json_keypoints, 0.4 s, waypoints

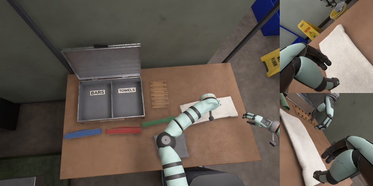R 459 -239 959, 28 23 -93, 70 62 36, 28, tips 13 19 104, 18 60 105, 3 59 105. L 551 -47 952, 0 6 -100, -27 96 5, 28, tips 12 -19 104, 18 -60 105, 3 -60 105. Base. Camera 339 402 1891, 34 -4 -94, -9 -100 0
{"right": {"points": [425.6, -267.0, 1070.8, 441.9, -253.8, 950.2, 475.6, -223.9, 967.7], "thumb": [12.6, 18.7, 104.4], "index": [17.8, 60.2, 104.9], "middle": [3.3, 59.3, 105.3]}, "left": {"points": [550.8, -53.8, 1072.0, 544.6, -23.8, 953.5, 557.7, -70.2, 950.9], "thumb": [12.4, -18.8, 104.3], "index": [17.8, -59.7, 104.9], "middle": [3.4, -59.7, 105.0]}, "base": [0.0, 0.0, 0.000]}

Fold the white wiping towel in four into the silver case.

{"right": {"points": [426.7, -269.4, 1074.4, 439.7, -256.5, 953.4, 472.0, -224.7, 969.9], "thumb": [12.3, 18.1, 104.2], "index": [17.9, 60.5, 105.0], "middle": [3.3, 59.2, 105.3]}, "left": {"points": [558.4, -64.1, 1070.7, 557.1, -32.1, 952.6, 562.3, -79.9, 949.4], "thumb": [12.4, -18.2, 104.2], "middle": [3.2, -60.4, 105.2]}, "base": [0.0, 0.1, 0.000]}
